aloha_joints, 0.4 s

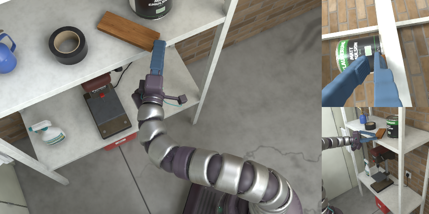R joints -1 5 -1 25 88 -26 -156, 549 -333 1303, 22 -98 0, 0 0 -100, 12. Torso joints 74. Camera 367 215 2319, 10 -32 -94, -95 -32 1
[-0.021, 0.087, -0.022, 0.432, 1.533, -0.462, -2.719, 0.10, 0.074]

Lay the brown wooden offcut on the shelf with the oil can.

[-0.012, 0.116, -0.015, 0.399, 1.517, -0.455, -2.760, 0.10, 0.074]
